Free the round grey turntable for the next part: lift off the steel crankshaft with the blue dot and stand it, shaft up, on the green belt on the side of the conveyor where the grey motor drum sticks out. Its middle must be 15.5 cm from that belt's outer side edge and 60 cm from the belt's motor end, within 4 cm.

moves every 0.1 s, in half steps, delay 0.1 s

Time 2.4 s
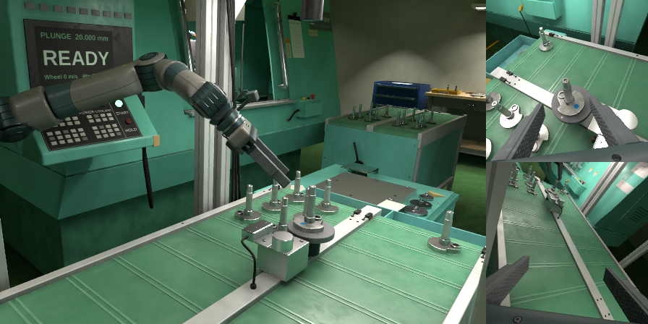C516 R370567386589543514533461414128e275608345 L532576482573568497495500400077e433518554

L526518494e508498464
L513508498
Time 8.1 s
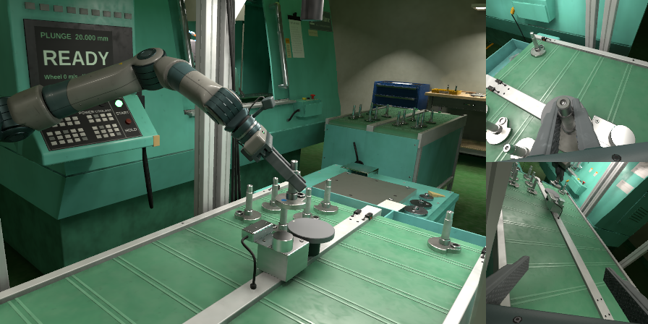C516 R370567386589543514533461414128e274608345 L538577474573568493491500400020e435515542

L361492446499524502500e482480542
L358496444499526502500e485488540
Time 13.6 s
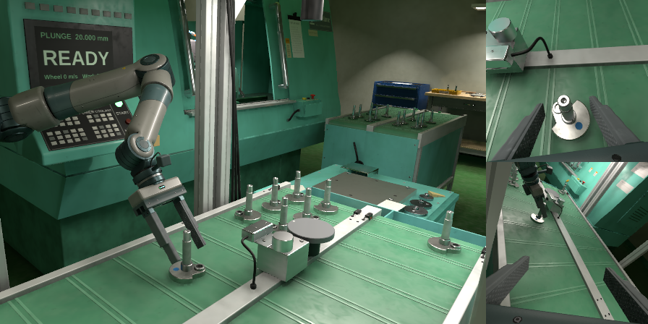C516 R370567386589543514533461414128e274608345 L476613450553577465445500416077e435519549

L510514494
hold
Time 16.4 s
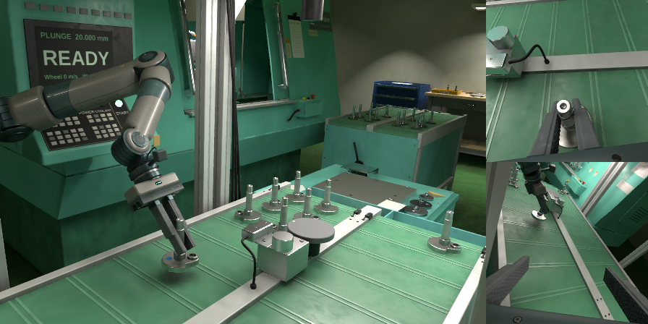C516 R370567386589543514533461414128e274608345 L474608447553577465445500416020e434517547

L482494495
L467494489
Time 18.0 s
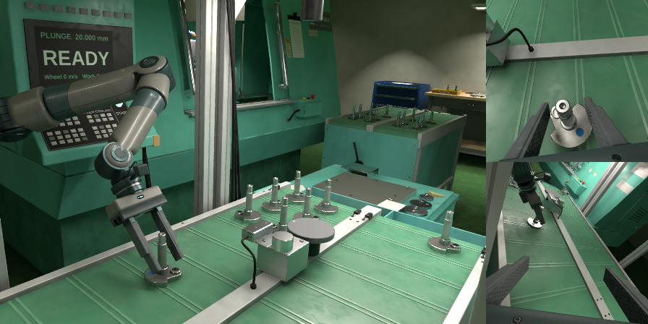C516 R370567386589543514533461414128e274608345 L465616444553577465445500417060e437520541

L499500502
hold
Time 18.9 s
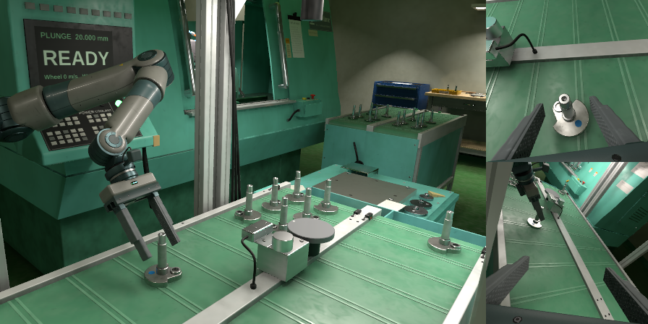C516 R370567386589543514533461414128e274608345 L460607447553577464445500417077e434515546

L455402528
L463416523
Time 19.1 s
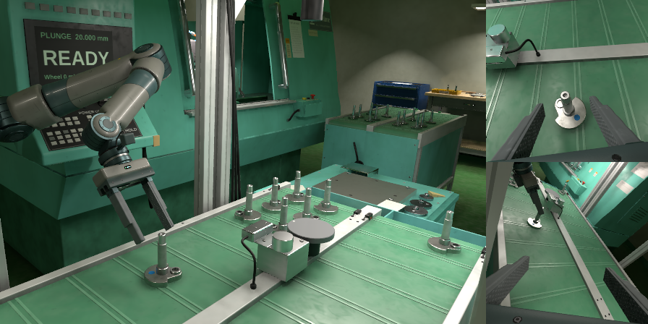C516 R370567386589543514533461414128e274608345 L456598450553577464444500417077e431510550

L470432518
L480452512
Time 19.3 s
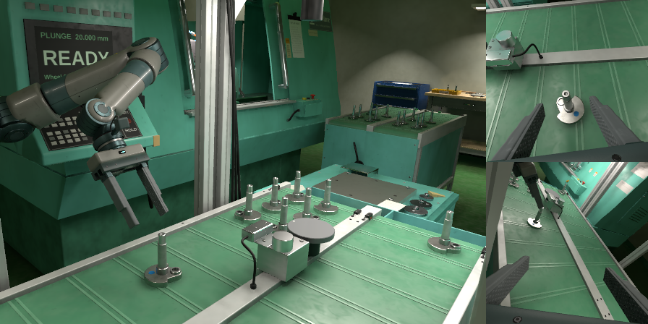C516 R370567386589543514533461414128e274608345 L452591452553577464445500417077e428507554

L489472508
hold
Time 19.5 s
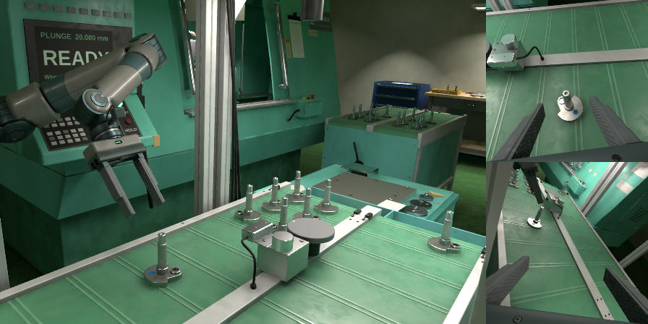C516 R370567386589543514533461414128e274608345 L450586453553577464445500417077e426504556

hold
hold
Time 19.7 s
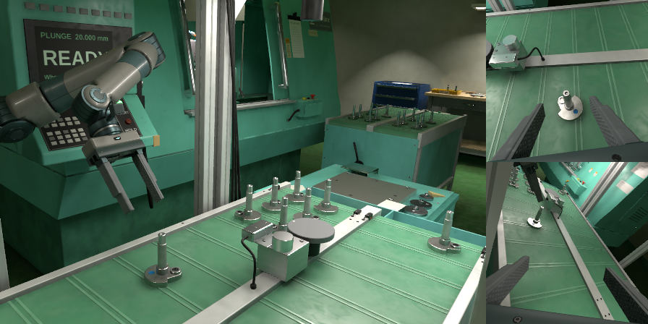C516 R370567386589543514533461414128e274608345 L450585454553577465445500417077e426504556

hold
hold
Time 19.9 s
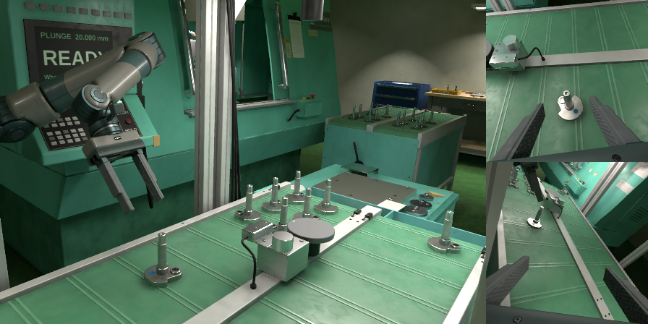C516 R370567386589543514533461414128e274608345 L450585454553577465445500417077e426504557

L497498501
hold
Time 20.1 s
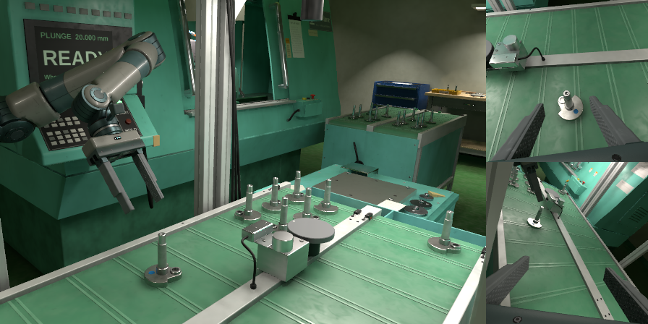C516 R370567386589543514533461414128e274608345 L450585454553577465445500417077e426503557

hold
hold
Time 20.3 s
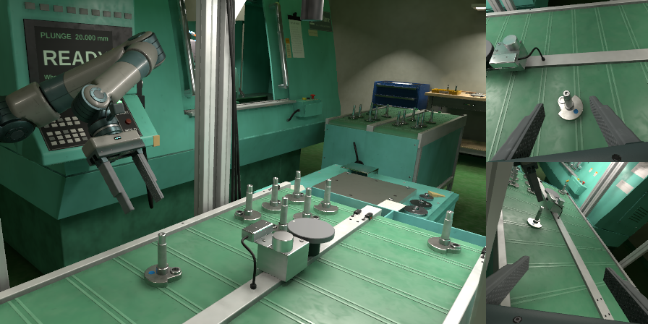C516 R370567386589543514533461414128e274608345 L450585454553577465445500417077e426503557

hold
hold
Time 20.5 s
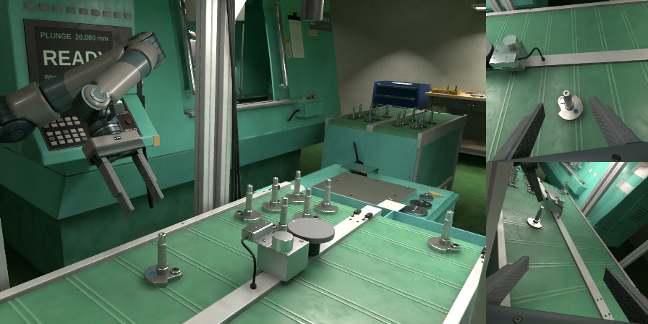C516 R370567386589543514533461414128e274608345 L450585454553577465445500417077e426503557

done
